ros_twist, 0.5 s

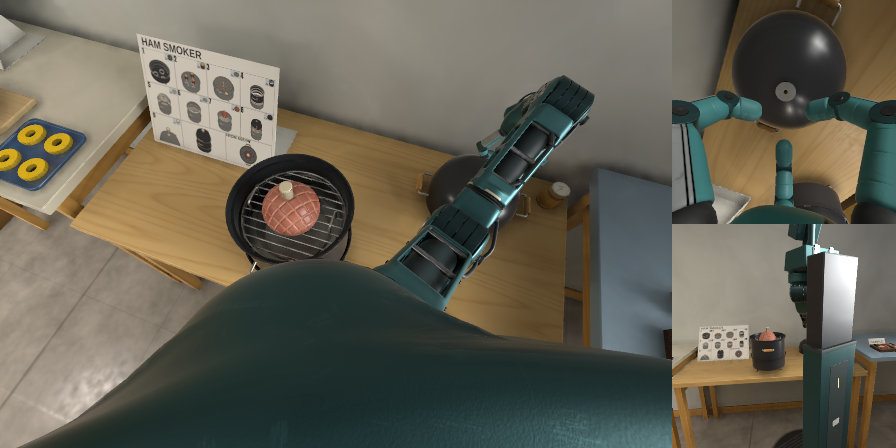R 477 -469 215, 7 -9 -99, -84 53 -11, 47, tips 0 -32 136, 27 16 137, -27 16 136. Base. Camera 91 -11 776, 44 -8 -89, -17 -99 0

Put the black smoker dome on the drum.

twist: {linear: {x: 0.003, y: 0.002, z: -0.087}, angular: {x: 0.15, y: 0.12, z: -0.16}}
gripper: {position: 0.048}
thumb: {thumb_x: 0.000, thumb_y: 0.000, thumb_z: 0.000}
index: {index_x: 0.000, index_y: 0.000, index_z: 0.000}
middle: {middle_x: 0.000, middle_y: 0.000, middle_z: 0.000}
cmd_vel: {linear: {x: 0.000, y: 0.000}, angular: {z: 0.000}}
